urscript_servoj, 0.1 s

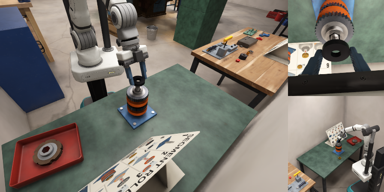R joints -18 9 113 0 36 1, 552 161 223, 35 11 -93, -31 95 0, 55. Torso joints 441. Camera 955 -1 569, -63 30 -71, 38 92 5
servoj([-0.3177, 0.1656, 1.9756, -0.0070, 0.6240, 0.0120])
rq_move(126)
set_torso([0.441])

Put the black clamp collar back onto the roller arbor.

servoj([-0.3167, 0.1674, 1.9809, -0.0040, 0.6135, 0.0064])
rq_move(149)
